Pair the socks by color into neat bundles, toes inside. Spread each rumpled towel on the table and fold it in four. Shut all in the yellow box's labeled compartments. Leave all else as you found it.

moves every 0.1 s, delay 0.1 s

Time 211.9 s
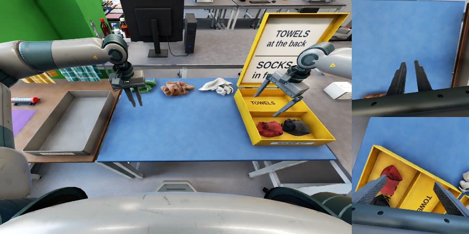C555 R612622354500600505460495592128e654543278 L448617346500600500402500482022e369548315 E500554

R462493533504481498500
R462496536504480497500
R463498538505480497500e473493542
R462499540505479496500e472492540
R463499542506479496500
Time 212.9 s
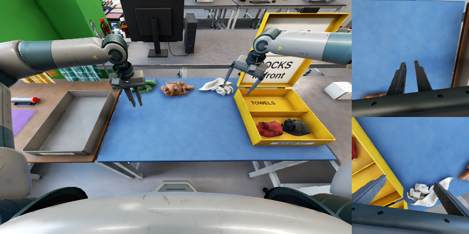C555 R582620387503598518416493553128e631539310 L448617346500600500402500482022e369548314 E500554

R475500542505482497500e469503528
R477500540505483497500e470502525
R480499538505484497500
R482499536505486497500
R484500534504487497500
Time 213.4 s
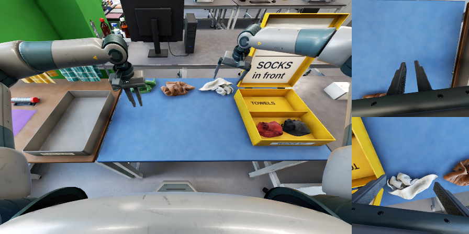C555 R572621404502597525405494530128e619540320 L448617346500600500402500482022e369548314 E500554

R486500532504488498500
R487500530503488498500
R489500528503489498500
R490501526503490498500
R494500518503493499500
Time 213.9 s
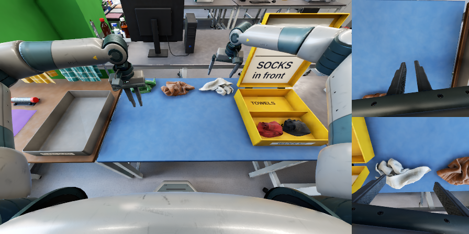C555 R566621418500596529401497512128e609543326 L448617346500600500402500482022e369548314 E500554

hold
hold
R500499499
hold
hold
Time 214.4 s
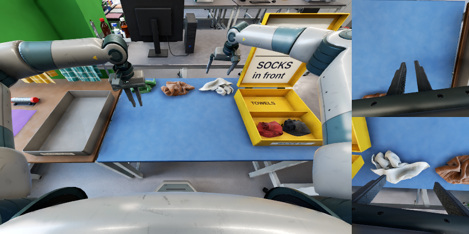C555 R565621421499595531400497508128e608544327 L448617346500600500402500482022e369548314 E500554

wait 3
R501499498
hold
hold
R500499499
hold
hold
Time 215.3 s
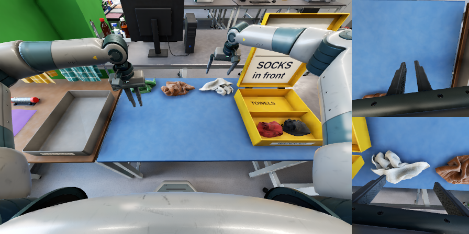C555 R565621421499595531400497508128e608544327 L448617346500600500402500482022e369548314 E500554

R492505502500498499492
R484512505501496499500
R477520509501493499492
R474524511502492499500
R472529512502491499492
R471534512502490499500
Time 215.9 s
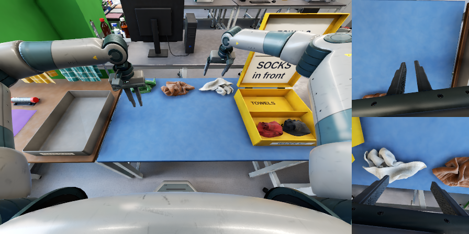C555 R558628425498595532400498500104e601549331 L448617346500600500402500482022e369548314 E500554

R473539512502489499492
R476542512502489499500
R482544511502490499492
R487543509502492499500
R493541507502496499492
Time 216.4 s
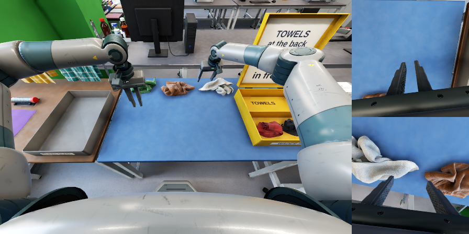C555 R548645430495594533401500485088e590561335 L448617346500600500402500482022e369548314 E500554

R496538505
R497534504501500500492
R498530503
R499519501500500500492
hold
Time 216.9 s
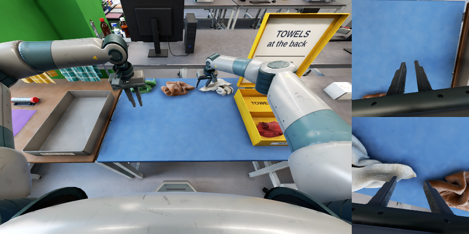C555 R546661433494594534402500483064e583571335 L448617346500600500402500482022e369548314 E500554

R501501499500500500492
hold
R500499498501500500492
hold
hold
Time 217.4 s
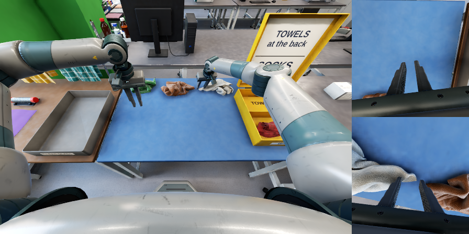C555 R546663433494594534402500483048e583572335 L448617346500600500402500482022e369548314 E500554

R501499499500500500500
hold
hold
R500499498500500500497
hold
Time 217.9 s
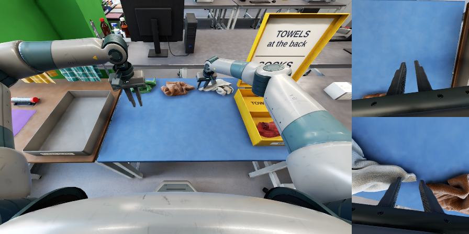C555 R546663433495594534402501482047e583572335 L448617346500600500402500482022e369548314 E500554

R500498498
hold
hold
R500500499
R500502499
R500503500
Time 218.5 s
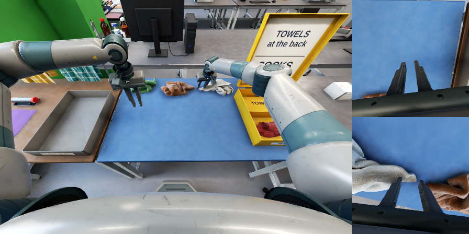C555 R546663433495594534402501483045e582572336 L448617346500600500402500482022e369548314 E500554

R500503500
R500503500
R500503499
R501503499
R501502500
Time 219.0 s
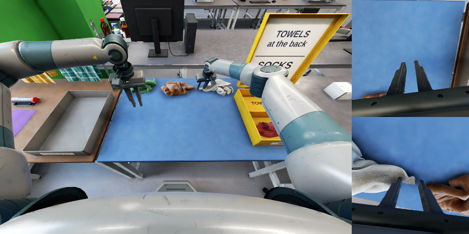C555 R546664434495594534402501482045e581573336 L448617346500600500402500482022e369548314 E500554

R501502500
R500502499
hold
hold
R501502499
hold
